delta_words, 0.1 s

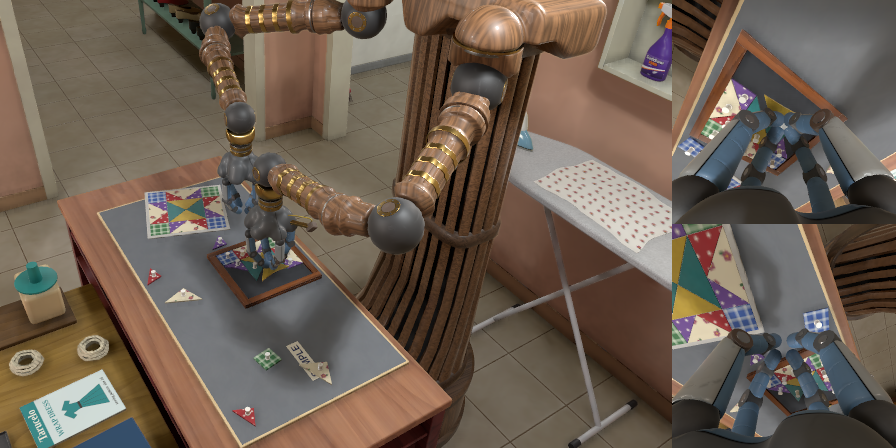R -204 1107 1516, 0 100 0, 75 -1 -66, 17, tips 0 -19 178, 19 0 179, 0 18 179, -18 0 179. L -107 1122 1297, 1 100 -1, 45 -1 -89, 5, tips 0 12 178, 12 0 178, 0 -12 178, -12 0 178. Base. Camera 2078, 3 61 79, 100 -6 0

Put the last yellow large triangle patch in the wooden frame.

R left 9 up 1 away 15 tipaway 0 close 1t500500500i499500500m500499499r500500500 L left 6 away 22 cw 7 close 5t500491495i485500491m500514492r515500491 B500500500
